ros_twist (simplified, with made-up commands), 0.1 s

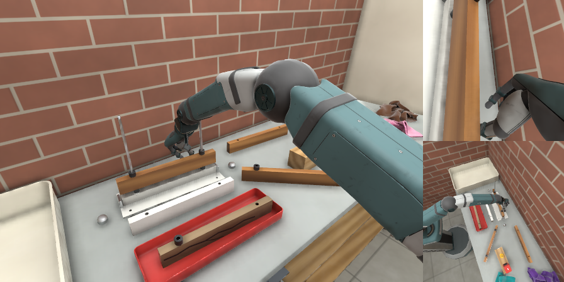R 807 72 70, 16 -40 -90, 76 63 -14, 24, tips 15 10 125, 21 54 126, 6 43 74. Base. Camera 105 299 527, 79 -39 -48, -46 -89 -3

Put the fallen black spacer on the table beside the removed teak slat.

twist: {linear: {x: -0.006, y: -0.003, z: -0.073}, angular: {x: 0.02, y: 0.00, z: -0.05}}
gripper: {position: 0.024}
thumb: {thumb_x: 0.000, thumb_y: 0.000, thumb_z: 0.000}
index: {index_x: 0.000, index_y: 0.000, index_z: 0.000}
middle: {middle_x: 0.000, middle_y: 0.000, middle_z: 0.000}
cmd_vel: {linear: {x: 0.000, y: 0.000}, angular: {z: 0.00}}
